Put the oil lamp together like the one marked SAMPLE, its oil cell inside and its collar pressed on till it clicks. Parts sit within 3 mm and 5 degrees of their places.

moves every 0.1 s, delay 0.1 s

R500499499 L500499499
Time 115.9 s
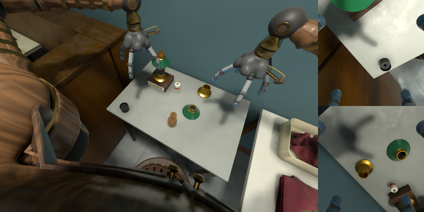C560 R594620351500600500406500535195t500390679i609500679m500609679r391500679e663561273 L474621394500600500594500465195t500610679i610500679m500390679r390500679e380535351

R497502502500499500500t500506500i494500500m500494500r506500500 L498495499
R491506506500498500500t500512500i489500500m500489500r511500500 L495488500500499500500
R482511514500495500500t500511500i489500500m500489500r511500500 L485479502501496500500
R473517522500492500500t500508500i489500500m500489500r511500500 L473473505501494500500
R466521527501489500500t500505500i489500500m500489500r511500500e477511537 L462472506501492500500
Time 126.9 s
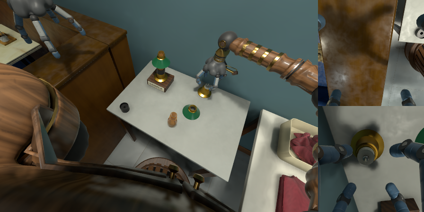C560 R580658393501600500400501491095t500443679i557500679m500557679r443500679e638578305 L388581389494599512595502530195t500610679i610500679m500390679r390500679e344529289

R452483486
R451487485500501500500
R451490485e479498517
R450492485e476499518
R449495485499500501500e473501519
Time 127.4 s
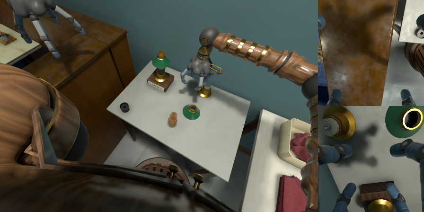C560 R553650385502600501400502492095t500443679i558500679m500558679r442500679e630575313 L388581389494599512595502530195t500610679i610500679m500390679r390500679e344529289

R449498484e473502518
R450500484e471503518
R450502485500501501500e468505518
R449504485e467505517
R449505485
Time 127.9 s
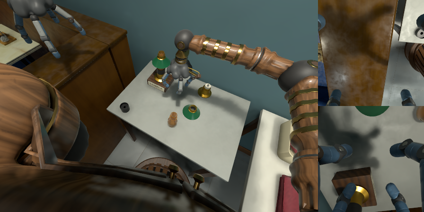C560 R525650377501600500400501494095t500443679i558500679m500558679r442500679e616576322 L388581389494599512595502530195t500610679i610500679m500390679r390500679e344529289

R450506485
R450508485
R450509486e460506513
R450509486501501501500e459505512
R451510486e458507510
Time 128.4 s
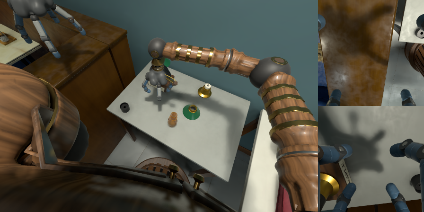C560 R498655370501600500400501494095t500443679i558500679m500558679r442500679e596579330 L388581389494599512595502530195t500610679i610500679m500390679r390500679e344529289

R451511487e456509508
R450511488500500501500e455508506
R450511487e454509504
R450512488501501501500e453508502
R451512488e453508500
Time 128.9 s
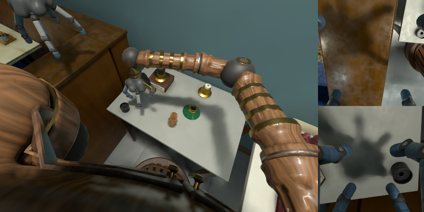C560 R470661364501600499400501495095t500443679i558500679m500558679r442500679e572583334 L388581389494599512595502530195t500610679i610500679m500390679r390500679e345529289

R452513489e452507498
R454515490501501501500e452507496
R463517492
R474519494
R486517497
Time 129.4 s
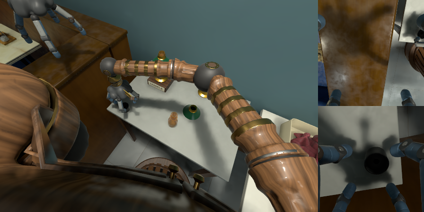C560 R447670359501600500400501497095t500443679i558500679m500558679r442500679e548587333 L389581389494599512595502530195t500610679i610500679m500390679r390500679e345529289

R495512498
R500506499
hold
hold
hold
